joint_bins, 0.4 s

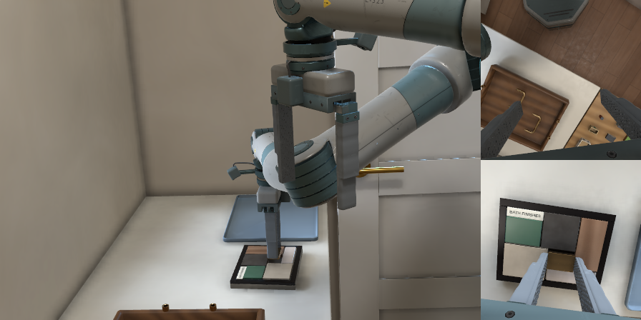R joints 71 -6 103 118 114 86 -74, 364 -543 49, 0 0 -100, -65 -76 0, 43. L joints 107 9 -89 82 107 -95 75, 601 -43 398, 0 0 -100, 0 100 0, 128. Torso joints 772. Base. Camera 1104 654 706, -46 -84 -29, -86 50 -7

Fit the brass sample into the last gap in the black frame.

125 128 131 125 132 126 129 70 128 128 128 128 128 128 128 255 128 128 128 128
